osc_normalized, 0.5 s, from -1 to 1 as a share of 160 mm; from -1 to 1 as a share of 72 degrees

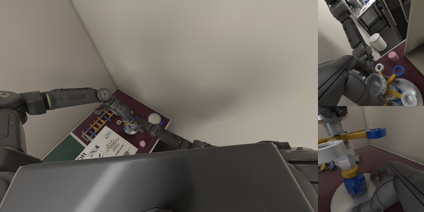R 389 149 26, -6 77 -64, 100 7 0, 48, tips 18 -1 105, 16 81 106, 6 38 53, -8 36 47, -18 35 43. L 386 173 170, 1 1 -100, 48 88 1, 43, tips 13 -8 105, 20 -64 106, 5 -64 106, -8 -34 56, -17 -32 50. Base. Head -5 61. Camera 117 -5 782, 48 -4 -87, -9 -100 0

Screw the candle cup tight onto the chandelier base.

[0.001, -0.002, 0.000, 0.000, 0.000, 0.000, 0.17, 0.000, 0.000, 0.000, 0.000, 0.000, 0.000, 0.000, 0.000, 0.000, 0.000, 0.000, 0.000, 0.000, 0.000, 0.000, -0.009, 0.009, -0.003, 0.000, -0.004, -0.819, 0.40, 0.005, -0.122, -0.019, -0.009, 0.048, -0.014, -0.004, 0.062, -0.017, 0.002, 0.001, -0.020, 0.001, -0.002, -0.015, 0.000, 0.000, 0.000, 0.000, 0.000]
